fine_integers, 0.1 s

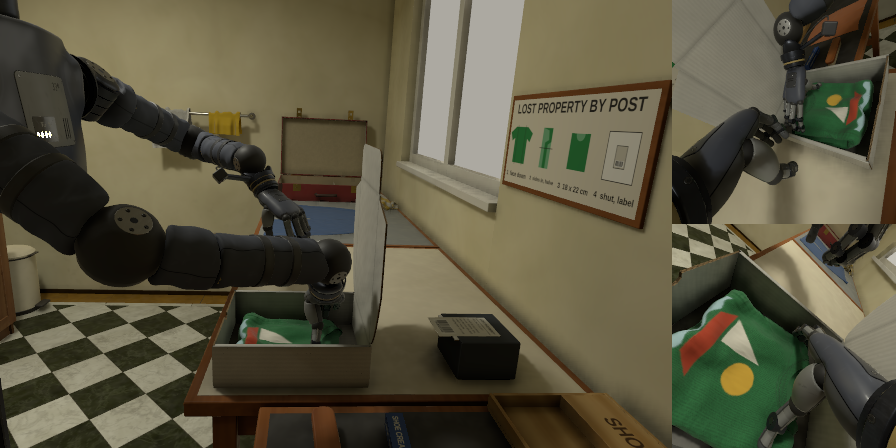R 566 19 26, -1 0 -100, -2 100 0, 96, tips 15 -36 106, 21 130 107, 4 130 108, -12 131 105, -30 124 84. L 491 169 157, 7 -5 -100, -76 65 -9, 39, tips 14 -20 125, 21 -74 125, 4 -74 125, -12 -74 122, -28 -76 110. Base. Camera 556 -754 442, 5 97 -23, 100 -4 5
56613,1851,2589,391,-31333,3,9600,1505,-3640,10598,2118,12995,10692,373,13040,10850,-1250,13111,10480,-3043,12427,8436,49119,16902,15743,-12986,28148,-1220,3871,1439,-2017,12459,2086,-7390,12528,385,-7386,12531,-1245,-7432,12180,-2801,-7604,10958,0,0,0

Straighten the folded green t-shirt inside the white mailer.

56630,1859,1573,384,-31356,7,9600,1462,-3667,10648,2112,12998,10686,379,13057,10842,-1255,13127,10470,-3104,12482,8375,49117,16889,15757,-12983,28149,-1226,3887,1451,-1994,12460,2084,-7357,12516,387,-7392,12528,-1243,-7438,12177,-2797,-7622,10957,0,0,1
